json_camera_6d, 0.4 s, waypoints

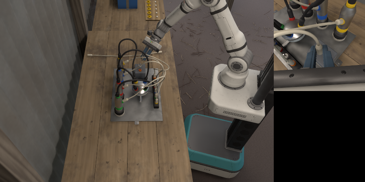R 42 -209 1547, -54 83 16, -72 -55 43, 14. Base. Camera 2057, 0 -63 -77
{"arm": {"position": [0.042, -0.209, 1.547], "rotation": [-0.440, -0.114, -0.891, -0.717, -0.552, 0.425], "gripper": 0.014}, "base": [0.000, 0.000, 0.000]}

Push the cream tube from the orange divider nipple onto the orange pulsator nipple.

{"arm": {"position": [0.026, -0.171, 1.552], "rotation": [-0.416, -0.259, -0.872, -0.649, -0.587, 0.484], "gripper": 0.000}, "base": [0.000, 0.000, 0.000]}
